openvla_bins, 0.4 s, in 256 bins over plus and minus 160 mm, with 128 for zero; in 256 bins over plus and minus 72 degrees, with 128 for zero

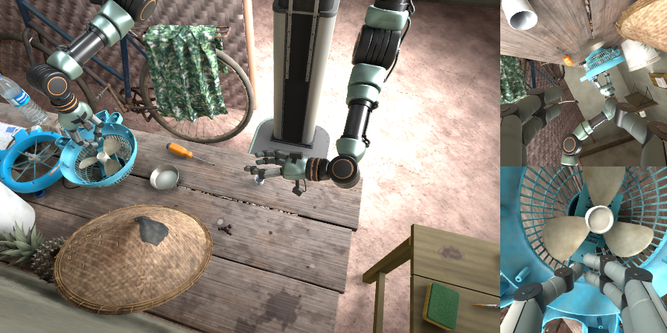R -490 -84 905, 3 54 84, -61 67 -42, 0, tips 0 -8 145, 12 8 146, -12 8 147. L 15 -8 788, -90 -9 43, -43 41 -80, 50, tips 0 34 146, 12 -33 146, -12 -33 147. Camera 1497, -7 -53 -85

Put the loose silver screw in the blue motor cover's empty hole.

130 136 142 128 128 127 0 128 128 128 128 128 128 128 128 128 128 128 128 128 128 128 101 128 128 128 128 128 128 128 128 128
